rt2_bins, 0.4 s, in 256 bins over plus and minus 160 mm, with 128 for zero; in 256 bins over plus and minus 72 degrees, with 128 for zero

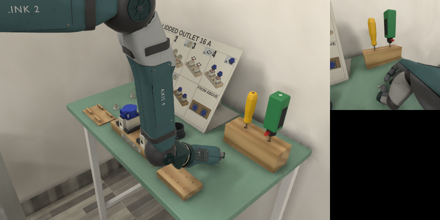R 177 -587 12, 56 -40 -72, -56 -83 2, 6, tips 18 32 106, 18 62 108, 6 43 74. Base. Camera -371 -174 608, 75 -38 -54, -44 -90 1

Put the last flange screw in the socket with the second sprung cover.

0 133 124 118 128 128 129 240 128 128 128 128 128 128 128 128 128 128 128 128
